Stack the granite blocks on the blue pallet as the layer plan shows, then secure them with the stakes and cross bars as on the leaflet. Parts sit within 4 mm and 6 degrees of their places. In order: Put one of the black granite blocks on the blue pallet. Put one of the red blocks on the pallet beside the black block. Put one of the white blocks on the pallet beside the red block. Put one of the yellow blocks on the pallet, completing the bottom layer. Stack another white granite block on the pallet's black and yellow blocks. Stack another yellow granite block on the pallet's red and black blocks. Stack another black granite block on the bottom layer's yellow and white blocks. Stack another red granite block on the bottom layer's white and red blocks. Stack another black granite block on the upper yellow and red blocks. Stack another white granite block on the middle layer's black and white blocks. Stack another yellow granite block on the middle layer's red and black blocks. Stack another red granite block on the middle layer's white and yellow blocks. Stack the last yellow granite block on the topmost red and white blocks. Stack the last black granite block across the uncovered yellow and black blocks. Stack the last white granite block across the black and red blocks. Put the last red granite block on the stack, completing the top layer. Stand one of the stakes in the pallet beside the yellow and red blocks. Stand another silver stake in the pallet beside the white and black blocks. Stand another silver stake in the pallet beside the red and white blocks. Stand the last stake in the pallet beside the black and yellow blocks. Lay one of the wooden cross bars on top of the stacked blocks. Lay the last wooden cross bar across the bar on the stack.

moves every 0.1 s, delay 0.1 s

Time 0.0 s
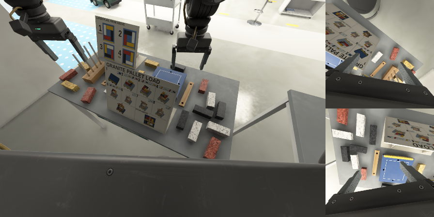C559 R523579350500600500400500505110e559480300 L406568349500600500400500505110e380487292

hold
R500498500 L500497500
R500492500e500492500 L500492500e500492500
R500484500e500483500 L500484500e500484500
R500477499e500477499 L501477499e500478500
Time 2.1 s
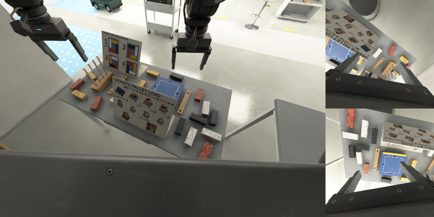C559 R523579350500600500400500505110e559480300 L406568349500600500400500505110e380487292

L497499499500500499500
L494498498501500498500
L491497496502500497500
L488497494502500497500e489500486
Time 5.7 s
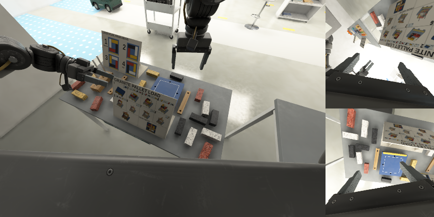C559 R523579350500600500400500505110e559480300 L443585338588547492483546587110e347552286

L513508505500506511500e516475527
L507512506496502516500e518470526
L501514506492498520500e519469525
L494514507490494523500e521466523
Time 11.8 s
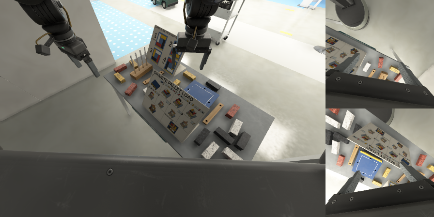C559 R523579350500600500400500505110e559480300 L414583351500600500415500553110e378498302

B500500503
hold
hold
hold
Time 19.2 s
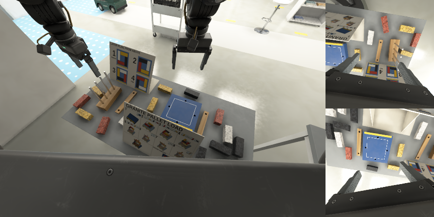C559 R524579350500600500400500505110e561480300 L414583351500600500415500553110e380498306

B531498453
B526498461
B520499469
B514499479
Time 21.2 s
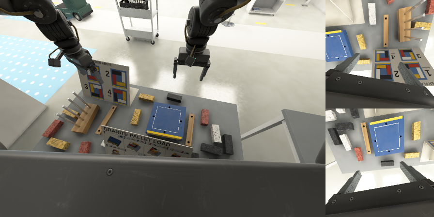C559 R527594344500600500402500521099e569489308 L409597352500600500415500553104e373509305

R517530475500519500500e534529517 L453516512501500500472e485515494
R517531475500519500500e529529514 L449516513e484518494
R517531476500519500500e527530513 L449516512e484522496
R518532476500519500500e523529511 L448516510
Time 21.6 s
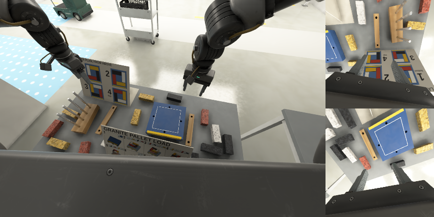C559 R535607334500600500412500548067e582501315 L390604358501600500415501553068e366517303

R518531477500519500500e522530510 L448516508
R517531476500519500500e521533510 L448516505500498501500e490519497
R517531475500519500500e518532509 L448516502500497501500
R517531476500518500500e516531507 L448517497500496500500
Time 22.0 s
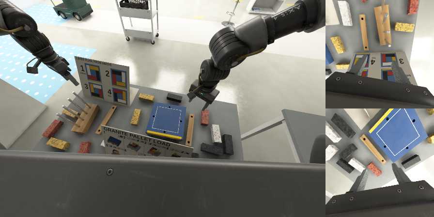C559 R542621323500600500429500570067e591514318 L368611361501600500414501551068e362525302

R517531476500518500500e518536506 L449516494501495500500e489520494
R517531476500519500500e518537504 L451516490500494501500
R517530476500519500500e519539502 L456517487500494501500
R518531476499519500500e519541501 L466524488501496501500e491520493
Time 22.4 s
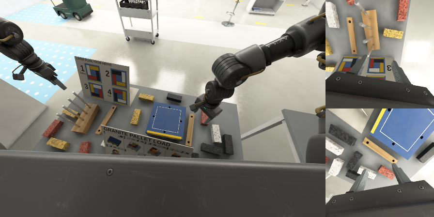C559 R549633313500600500451500587067e599530320 L347618358501600500411501545068e358532300

R518531476500519500500e517539499 L475531489501497501500e490525493
R518531476500519500500e516538497 L477538487500497500500e492530495
R517531476500518500500e519543493 L475542484500496500500e491533494
R517531476500519500500e521543489 L473544480500496500500
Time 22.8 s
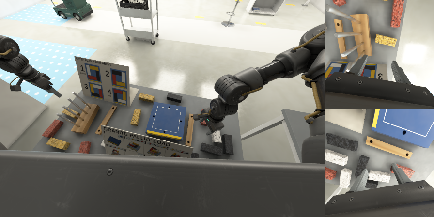C559 R556647303500600500477500597067e607548318 L335632353501600500409501540068e354545298

R517530476500519500500e520542485 L473541477500496500500
R518528476500519500500e522540481 L473537473501496501500
R518526476500519500500e521534480 L473534469501495501500
R517523476500518500500e521529479 L476529468500496500500
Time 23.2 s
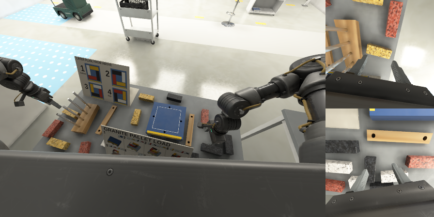C559 R563660293500600500505500600067e616564311 L323649342500600500406500535068e351554292

R515518477500517500500e522528476 L480523472500496500500
R512511483500513500500e519520479 L486516480
R509505489500509500500 L491510486501498500500
R504502495500505500500 L496504494
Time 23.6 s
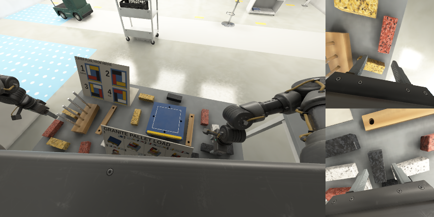C559 R569666285500600500527500596067e623572303 L315658332500600500405500530068e348558288

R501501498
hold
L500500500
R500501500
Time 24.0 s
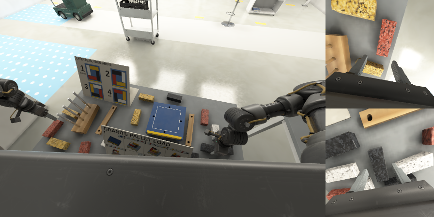C559 R570666284500600500530500596067e624572302 L315659331500600500404500530068e348558287

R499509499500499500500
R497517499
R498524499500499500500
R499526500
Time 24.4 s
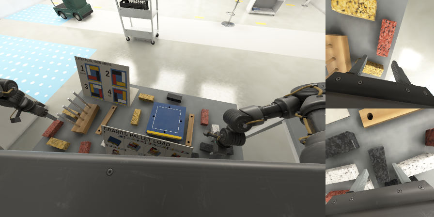C559 R569671284500600500529500596067e623577301 L315659331500600501404500530068e348558287

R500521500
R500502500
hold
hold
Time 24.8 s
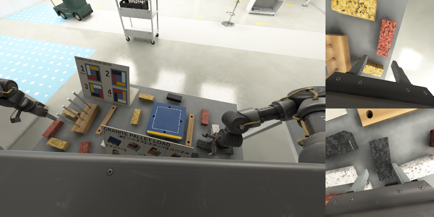C559 R569673284500600500528500596067e623578301 L315659331500600500404500530068e348558287

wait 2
R499494501
R498488503
R493485507500501500500
R488486511500502500500
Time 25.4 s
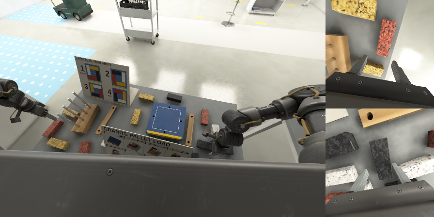C559 R568670284500600500528500596067e621575304 L315659331500600500404500530068e348558287

R487491511500502500500
R489496509
R494499505500501500500
hold
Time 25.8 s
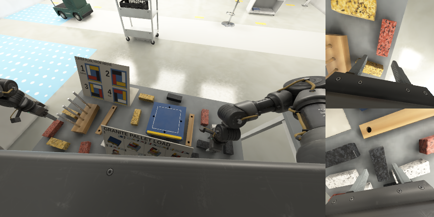C559 R563666289500600500531500595067e617573308 L315659331500600500404500530068e348558287

hold
hold
R501510499500499500500
R501519499500498500500
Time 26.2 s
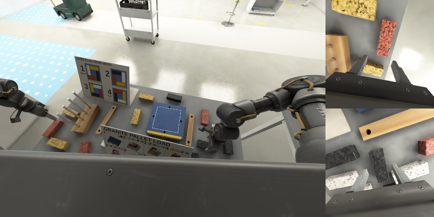C559 R563667289500600500531500595067e617574308 L315659331500600500404500530068e348558287

R502525499
R501525500
R500521500
R500514500
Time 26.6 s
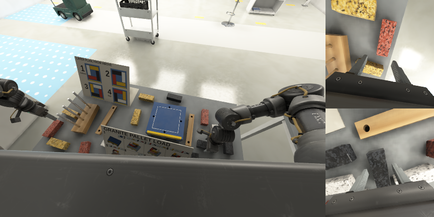C559 R563677288500600500529500596067e618581304 L315659331500600500404500530068e348558287

R500507500
hold
hold
R500500500500500500460
R500500500500500500460
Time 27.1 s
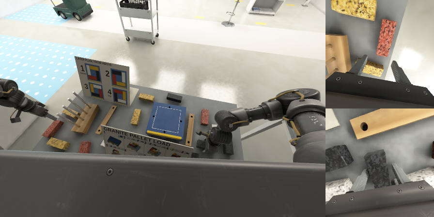C559 R564680289500600500529500596067e618583303 L315659331500600500404500530068e348558287

R500500500500500500460
R500499500500500500460
R500500500500500500460
R500500500500500500490
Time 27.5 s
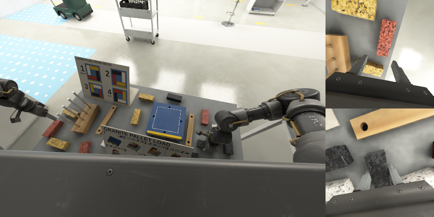C559 R563680289500600500529500596045e618583303 L315659331500600500404500530068e348558287

R500498500500500500490 L500500499
R499493501500501500490 L498502495
R497485502500503500500 L495506490500499500500
R491475506500508500500e488480518 L491512483500498500500
R485466510500513500500 L489516479500497500500
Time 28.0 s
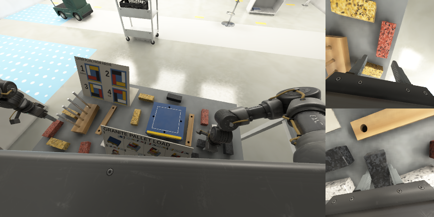C559 R562676289499600500533500594045e616579306 L313661328500600500404500529068e347560285

R481465514500516499500 L490515481500497500500
R480470516500518499500 L493511487
R480479516500519500500
R480486516500519500500
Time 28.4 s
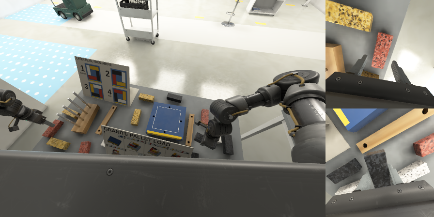C559 R555663295500600500555500584045e607569316 L310667321500600500403500526068e346562282

R480489516500519500500 L501499500
R480490516500519500500
R479492515500519500500
R479495515500519500500
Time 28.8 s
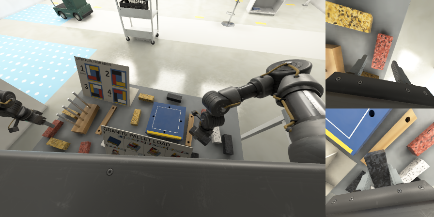C559 R546659302500600500576500565045e598565321 L310666321500600500403500526068e346562282

R480497516500519500500
R481498516500519500500
R480498516501519500500
R479498515501519500500
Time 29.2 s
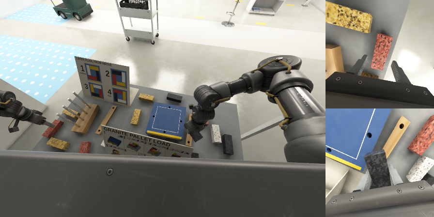C559 R538658309500600500591500541045e590565324 L310666321500600500403500526068e346562282

R479498515500519500500e480497506
R480499515500519500500e483499505
R480499516500519500500e483498505
R481499515500519500500e480492506
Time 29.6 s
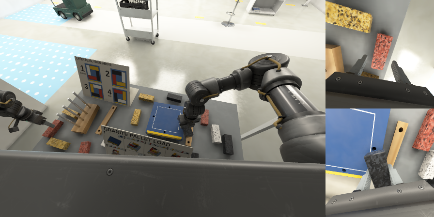C559 R529659316500600500599500513045e583565326 L310666321500600500403500526068e346562282

R481498516500519500500e478488506
R480498515500519500500e480494504
R485499511500514500500e486500502
R490499507500510500500e491501501
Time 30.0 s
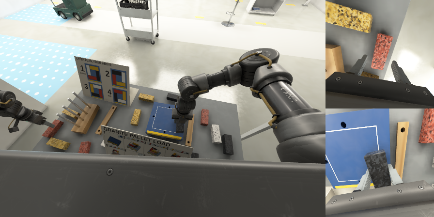C559 R521659322500600500599500486045e575563328 L310667321500600500403500526068e346562282

R496498504e496499501
R499498501e499499500
Re500500500
hold
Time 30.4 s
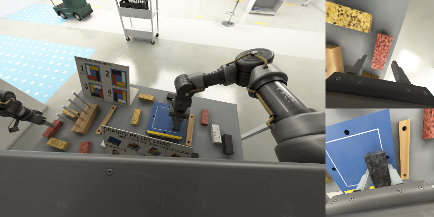C559 R519659324500600500598500480045e573563328 L310667321500600500403500526068e346562282

R500500499 L500502500
R499505499500501501500 L500509500
R499512499 L500518501499501500500
R499514501 L500524501
